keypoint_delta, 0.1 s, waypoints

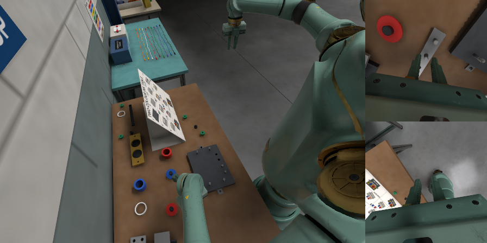R 232 485 948, 0 100 0, 100 0 6, 23. L -29 763 198, 0 100 0, 86 0 52, 24. Base. Camera 806, -7 76 65, 100 10 0

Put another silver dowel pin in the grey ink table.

R500500501500500499500500500 L501516500500501500500501500 B500500500
